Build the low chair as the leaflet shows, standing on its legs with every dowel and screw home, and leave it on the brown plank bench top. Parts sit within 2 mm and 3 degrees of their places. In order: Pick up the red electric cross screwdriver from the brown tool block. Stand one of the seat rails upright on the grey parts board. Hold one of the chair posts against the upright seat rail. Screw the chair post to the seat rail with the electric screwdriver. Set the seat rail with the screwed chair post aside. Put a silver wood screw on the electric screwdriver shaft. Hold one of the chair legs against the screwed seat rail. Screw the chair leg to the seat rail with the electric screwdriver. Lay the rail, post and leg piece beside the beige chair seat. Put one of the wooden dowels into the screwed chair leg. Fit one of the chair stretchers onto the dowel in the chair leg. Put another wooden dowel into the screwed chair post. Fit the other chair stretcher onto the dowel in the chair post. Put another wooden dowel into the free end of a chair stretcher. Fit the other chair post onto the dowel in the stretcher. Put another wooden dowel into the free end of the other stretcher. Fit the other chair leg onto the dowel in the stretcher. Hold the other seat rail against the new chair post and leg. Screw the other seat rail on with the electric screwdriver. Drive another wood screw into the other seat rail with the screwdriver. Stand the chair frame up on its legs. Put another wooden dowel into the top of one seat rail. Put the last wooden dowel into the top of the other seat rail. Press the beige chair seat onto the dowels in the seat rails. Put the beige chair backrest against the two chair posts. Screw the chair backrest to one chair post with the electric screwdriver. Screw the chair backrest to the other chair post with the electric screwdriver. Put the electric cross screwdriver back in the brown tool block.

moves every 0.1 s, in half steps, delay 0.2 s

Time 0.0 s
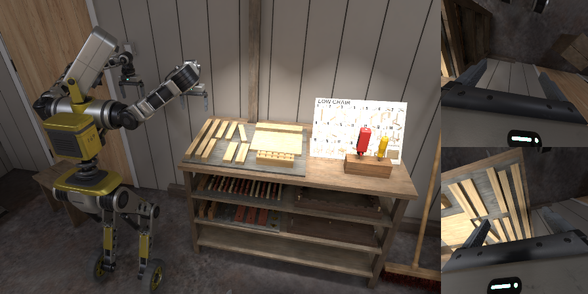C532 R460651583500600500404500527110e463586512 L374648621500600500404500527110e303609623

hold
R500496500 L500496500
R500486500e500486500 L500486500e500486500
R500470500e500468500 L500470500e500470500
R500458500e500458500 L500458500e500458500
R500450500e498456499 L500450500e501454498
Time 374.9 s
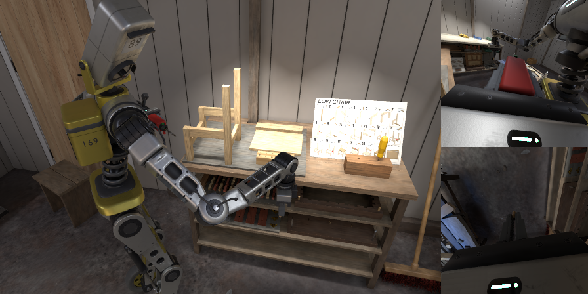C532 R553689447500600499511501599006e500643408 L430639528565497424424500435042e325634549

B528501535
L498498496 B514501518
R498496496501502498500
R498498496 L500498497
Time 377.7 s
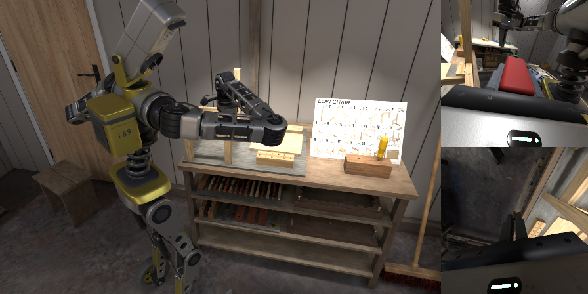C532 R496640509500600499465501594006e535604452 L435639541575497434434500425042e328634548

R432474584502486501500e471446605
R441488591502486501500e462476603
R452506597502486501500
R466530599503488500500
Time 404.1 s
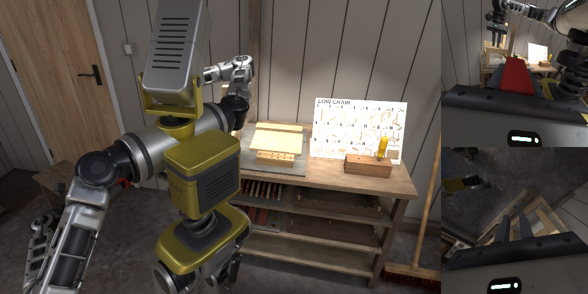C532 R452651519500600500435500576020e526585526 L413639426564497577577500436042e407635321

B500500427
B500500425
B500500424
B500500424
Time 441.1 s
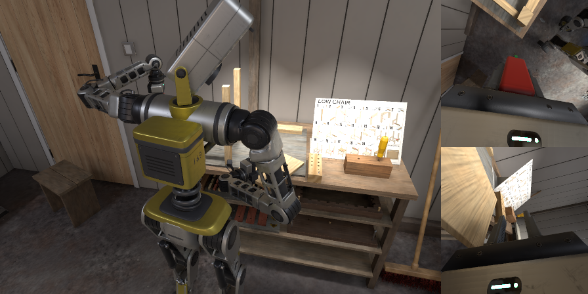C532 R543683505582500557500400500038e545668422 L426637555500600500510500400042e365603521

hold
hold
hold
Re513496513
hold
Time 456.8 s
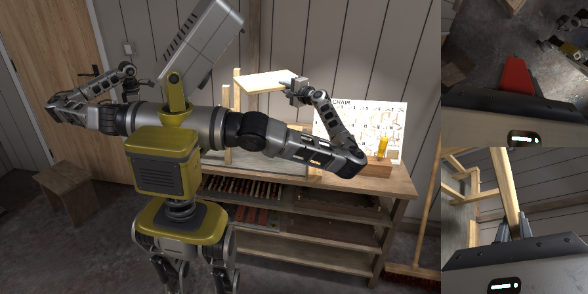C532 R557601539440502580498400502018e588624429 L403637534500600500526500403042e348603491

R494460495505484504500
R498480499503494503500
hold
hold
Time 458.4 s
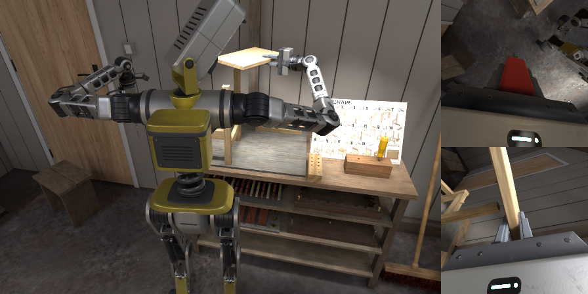C532 R541590586416500554500400500018e589623492 L392637556500600500542499409042e345603505

B515500511
R503494493 L501496496
hold
hold
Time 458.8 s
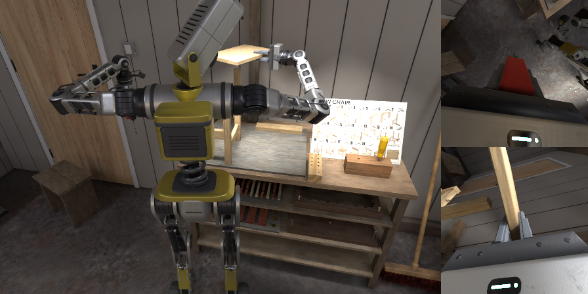C532 R536590598413500550500400500018e589623506 L388638562500600499546499411042e344603508

hold
hold
hold
R498498496
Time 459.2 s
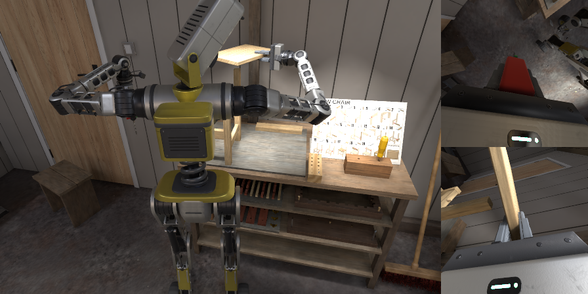C532 R537590597414500550500400500018e589623505 L388637561500600500545500411042e344603508

R488498490502492504500
R474498479502480501500
R455500461502466501500
R436504448502456504500
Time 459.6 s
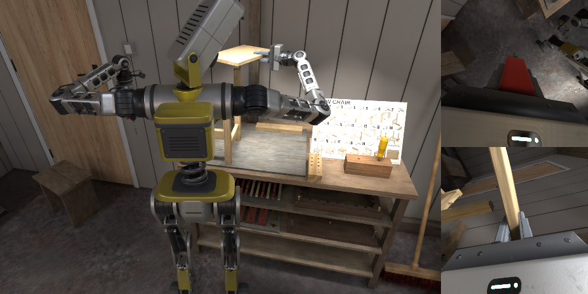C532 R534590594410500544500400500018e588624507 L388637561500600500545500411042e344603508

R423504445502454504500
R415504452502456504500
R410508468500464503500
R408508487500476503500
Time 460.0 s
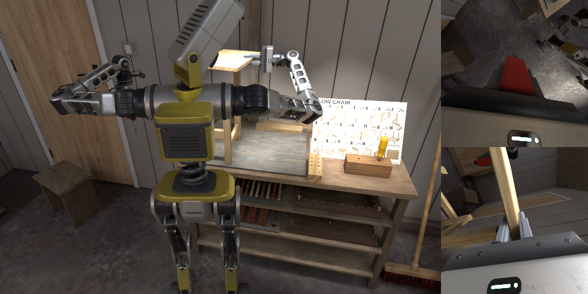C532 R518591583401500511500400499018e581627515 L388637561500600500545500411042e344603508

R412510501500486503500e464508538
R421512508e466508532
R437520511502496504500
R454530509
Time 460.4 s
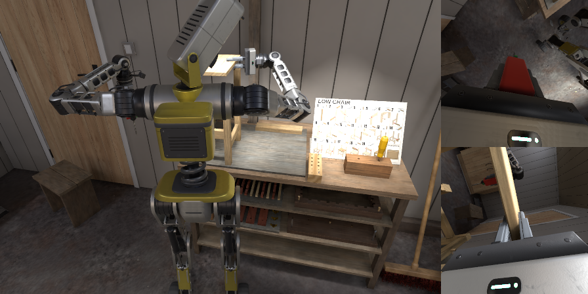C532 R498594583400501498499400499018e573629524 L388637561500600500545500411042e344603508

R472546506499500504500
R487560503
R497572500
R500580500
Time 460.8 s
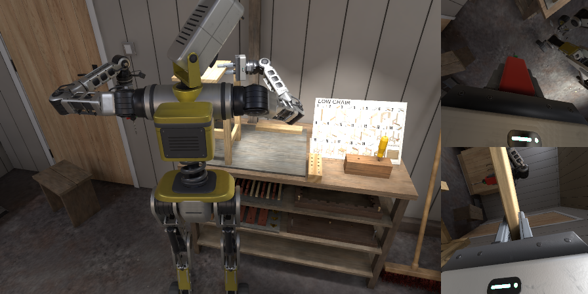C532 R491605584400500497500400499018e569635524 L388637561500600500545500411042e344603508

R500584500
R501584498497498503500
R501586498e493524484
R498586499e493522484
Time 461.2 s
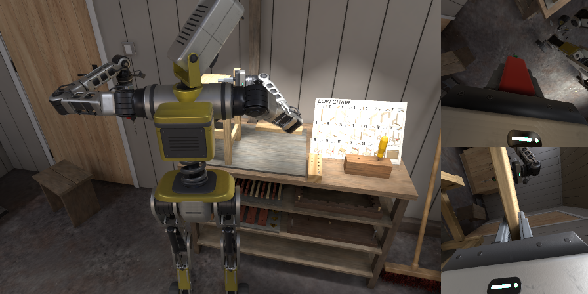C532 R491624584400500496500400500018e566642520 L388637561500600500545500411042e344603508

R500580500e486524486
R503574500e483522489
R507564501e485518493
R509552502e485514496
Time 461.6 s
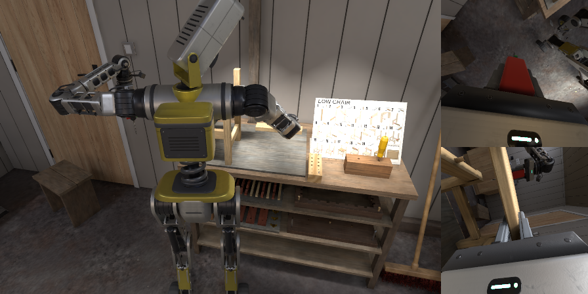C532 R492642585400500496500400500018e564646517 L388637561500600500545500411042e344603508

R507538503e488508498
R507528503e490506500
R504514501e493506499
Re497504497
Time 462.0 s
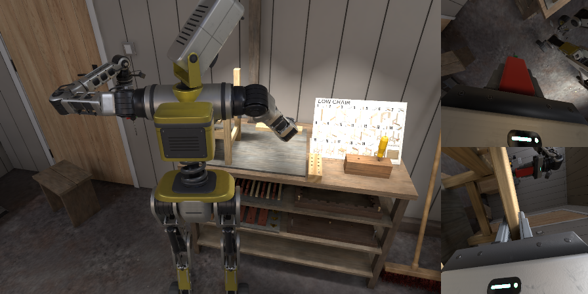C532 R493652585400500496500400500018e562648517 L388637561500600500545500411042e344603508

hold
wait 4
R500496497
hold
hold
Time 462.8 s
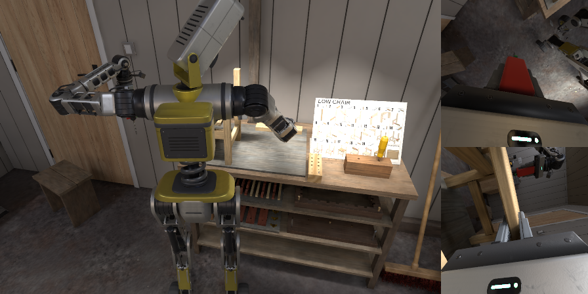C532 R493653585400500496500400500018e562649517 L388637561500600500545500411042e344603508

hold
R505500497
R509502495
R511504493
R508508494
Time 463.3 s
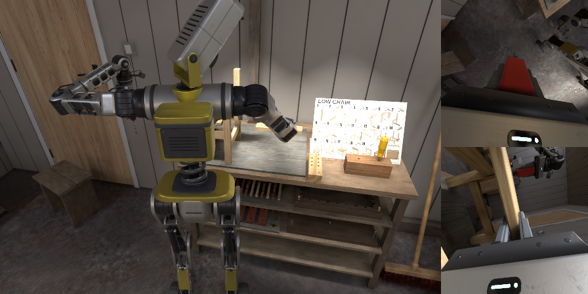C532 R495653585400500496500400500018e562649516 L388637561500600500545500411042e344603508

R503510497
R500512500
R500514500
R501518498
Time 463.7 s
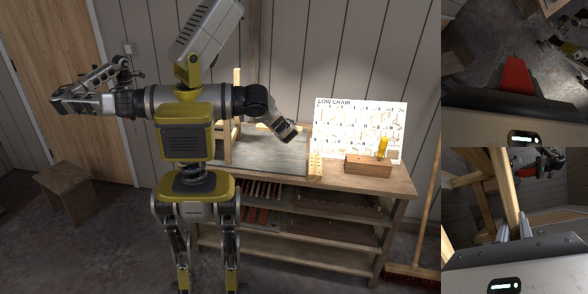C532 R496656584400499496501400500018e562649515 L388637561500600500545500411042e344603508

R500524497
R500528497
R500528497
hold
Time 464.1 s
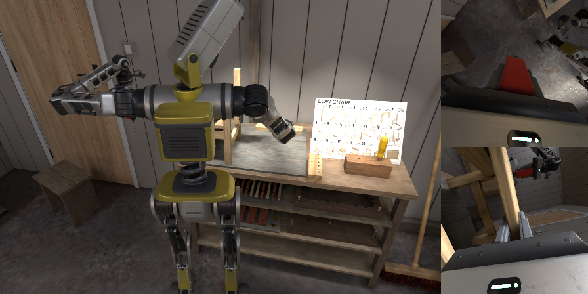C532 R496658584400495496505400500018e560651516 L388637561500600500545500411042e344603508

R500518497
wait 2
R500508497502500501500
R500502497501500498518
R500500497500500500500
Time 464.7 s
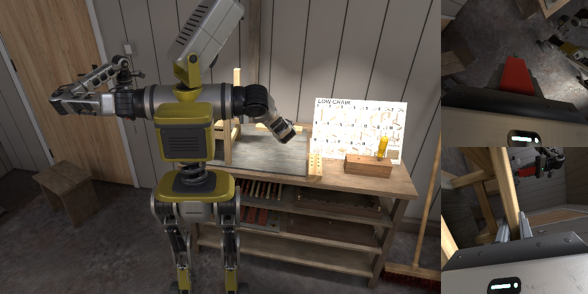C532 R496658584400498496502400501018e561650516 L388637561500600500545500411042e344603508

hold
hold
hold
hold
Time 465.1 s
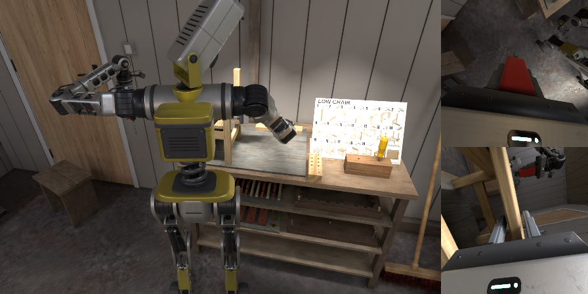C532 R495658584400498496502400501036e561650515 L388637561500600500545500411042e344603508

R503500500
R517500501
R536500501
R551498500503498500500
R560494500506494499496
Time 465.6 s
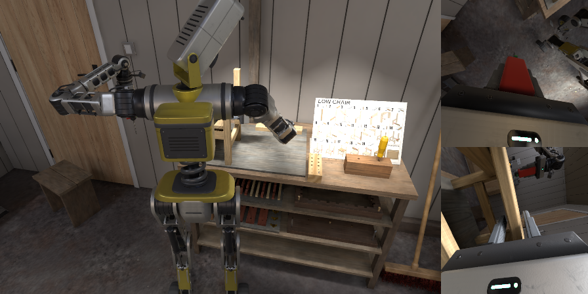C532 R498658584400498496502400501036e562650515 L388637561500600500545500411042e344603508

R559484491515484497500
R554472482527472496493
R550458474538458495500
R544450469545452493494
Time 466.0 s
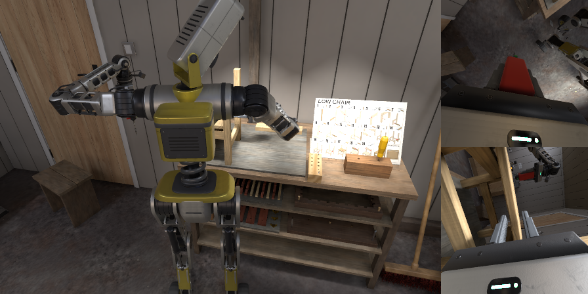C532 R511655583401500487501400493027e564644519 L388637561500600500545500411042e344603508

R534456474541458494500e504448539
R525468479529466496500e516440531
R522474482524472496500e527430524
R524474483524474496494e531420522
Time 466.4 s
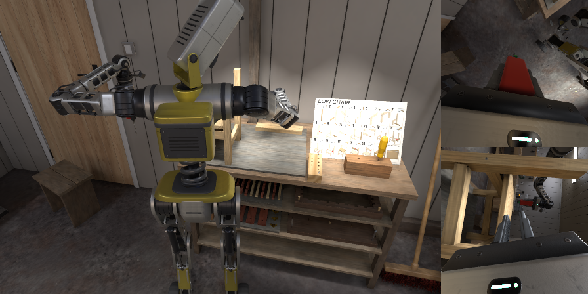C532 R519646577410512459504407464021e566632528 L388637561500600500545500411042e344603508

R525476485524476496500e528412523
R524476486524476496500e519412518
R523478485523476498500e509414518
R523480485523476498500e502412517
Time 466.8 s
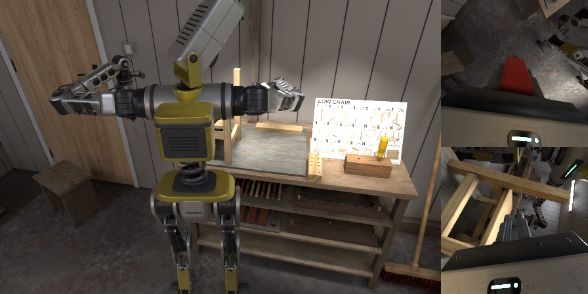C532 R524640574420524445510415449015e572614533 L388637561500600500545500411042e344603508

R527478486524474496495e495410516
R528474484525472495500e487408513 Le500502500
R530472486528470494500e486414504
R531472484531468494500e489424501
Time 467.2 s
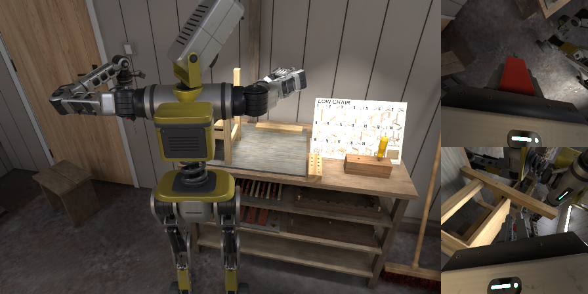C532 R530635570432536436519425437009e571594536 L388637561500600500545500411042e344603508

R534468481536462493500e503438487
R534462481545454493491e519452474
R515466481548448492500e517452470
R489476486550446492500
